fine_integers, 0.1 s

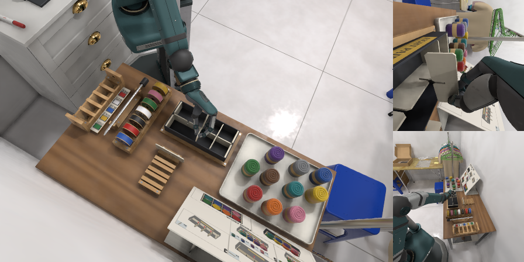R 24 669 890, 44 59 -68, -70 70 16, 0, tips 15 38 124, 23 50 125, 3 53 125. Base. Camera 193 927 1632, -20 -33 -92, -93 37 7
2423,66930,88968,-8363,22342,5747,0,1510,3823,12392,2263,4993,12542,348,5315,12490,0,0,0

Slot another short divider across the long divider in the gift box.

2322,66949,87994,-8361,22322,5765,0,1706,5275,11864,2023,3902,12074,442,4887,12252,19,1,2
